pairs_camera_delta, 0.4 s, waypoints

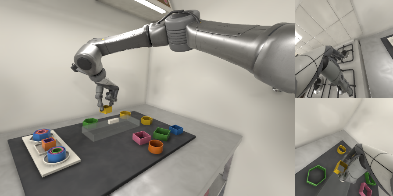R -183 39 684, -9 97 23, 53 -15 84, 21, tips 14 25 134, 16 75 135, 7 49 68, -11 46 60. L -367 4 128, -9 97 23, 95 15 -27, 104, tips 9 10 133, 25 -112 135, 7 -113 135, -11 -113 131. Base. Camera 320, 9 -97 -23

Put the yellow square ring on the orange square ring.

R: position x=-76 y=+24 z=-124 rotation rx=-0.7 ry=+6.4 rz=+1.5 grip=-15 thumb thumb_x=+0 thumb_y=+12 thumb_z=-2 index index_x=+1 index_y=-11 index_z=-2 middle middle_x=+0 middle_y=-1 middle_z=+0 ring ring_x=+0 ring_y=-1 ring_z=+1 | L: position x=+0 y=+0 z=+0 rotation rx=+0.0 ry=+0.0 rz=+0.1 | base forward=+0 left=+0 turn_left=+0.0
